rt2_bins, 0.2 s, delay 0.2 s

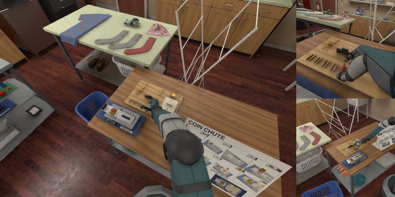R -11 727 40, -45 28 -85, 53 85 0, 30, tips 16 16 124, 15 78 125, 6 44 74. Base. Head 85 55. Camera -53 246 825, 5 57 -82, 100 -9 0

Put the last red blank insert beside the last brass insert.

0 128 128 128 128 128 128 188 128 132 128 128 124 128 128 128 128 128 128 128 128 128
